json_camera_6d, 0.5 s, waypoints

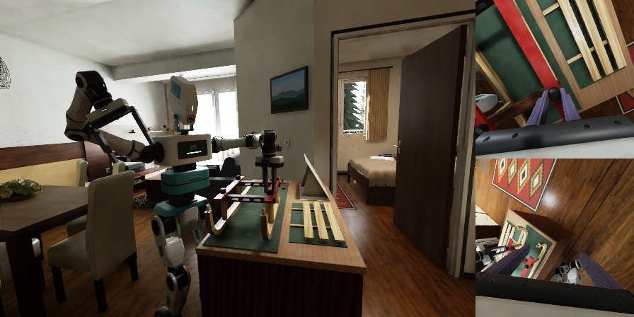R -367 -28 758, 46 87 18, -88 47 -3, 128. L 155 154 1047, 5 99 14, 81 4 -58, 30. Base. Camera 504, -5 -99 -14
{"right": {"position": [-0.367, -0.028, 0.758], "rotation": [0.104, 0.144, -0.984, -0.884, 0.467, -0.025], "gripper": 0.128}, "left": {"position": [0.155, 0.154, 1.047], "rotation": [0.579, -0.139, 0.803, 0.814, 0.039, -0.580], "gripper": 0.030}, "base": [0.000, 0.000, 0.000]}

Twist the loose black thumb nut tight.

{"right": {"position": [-0.367, -0.029, 0.758], "rotation": [0.104, 0.143, -0.984, -0.884, 0.467, -0.025], "gripper": 0.128}, "left": {"position": [0.156, 0.153, 1.048], "rotation": [0.988, -0.026, -0.151, -0.146, 0.141, -0.979], "gripper": 0.001}, "base": [0.000, 0.000, 0.000]}
